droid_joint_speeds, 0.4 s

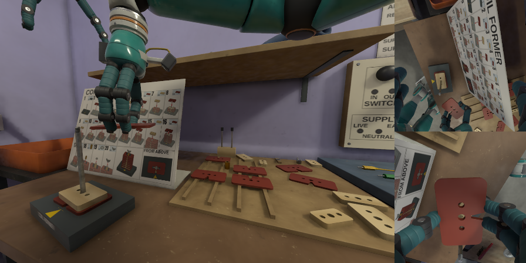R joints 129 28 -70 89 -79 92 85, 438 111 174, 1 8 -100, -100 -8 -2, 50, tips 0 -32 145, 12 35 146, -12 34 147. L joints 153 72 -89 67 -68 110 -10, 563 292 400, 14 -5 -99, 75 -64 14, 126, tips 0 75 145, 12 -74 147, -12 -74 147. Torso joints 356. Base. Head -3 6. Camera 183 -5 181, 99 -6 -10, -6 -100 0

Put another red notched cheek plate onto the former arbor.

[0.14, -0.15, -0.03, -0.22, 0.05, -0.07, 1.13, 0.72, 0.000, 0.000, 0.000, 0.000, 0.000, 0.000, 0.000, 0.000, 0.000, 0.00, 0.00, 0.00, 0.00, 0.00, 0.00, 0.00, 0.00, 0.000, 0.000, 0.000, 0.000, 0.000, 0.000, 0.000, 0.000, 0.000, 0.000, 0.000, 0.000, 0.000, 0.00, 0.00]
